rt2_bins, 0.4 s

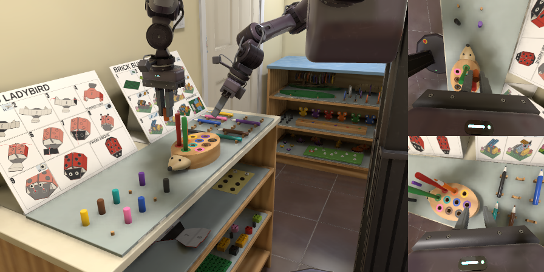R 412 -125 125, 49 19 -85, 13 -98 -15, 32. L 504 66 179, 0 0 -100, 98 -20 0, 15. Base. Camera 108 920 468, 29 -88 -36, -95 -30 -3

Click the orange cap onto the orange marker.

0 122 103 124 114 179 103 182 120 94 136 128 128 128 255 128 128 128
